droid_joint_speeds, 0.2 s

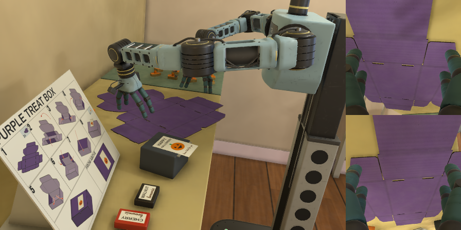R joints 75 74 -91 129 -96 66 83, 375 -204 926, 5 27 -96, -87 49 9, 112, tips 19 -66 131, 19 66 131, -19 66 131, -19 -66 131. L joints 81 20 -90 54 -79 86 3, 558 119 925, -20 -18 -96, 87 -49 -9, 112, tips 19 66 131, 19 -66 131, -19 -66 131, -19 66 131. Torso joints 734. Base. Camera 259 1224 1406, 13 -91 -40, -98 -18 8

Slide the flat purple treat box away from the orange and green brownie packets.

[-0.19, -0.10, -0.13, -0.13, -0.23, -0.22, 0.00, 0.00, 0.000, 0.000, 0.000, 0.000, 0.000, 0.000, 0.000, 0.000, 0.000, 0.000, 0.000, 0.000, -0.17, -0.07, -0.05, -0.16, -0.05, -0.16, -0.11, 0.00, 0.000, 0.000, 0.000, 0.000, 0.000, 0.000, 0.000, 0.000, 0.000, 0.000, 0.000, 0.000, -0.001, 0.000, 0.000, 0.00]
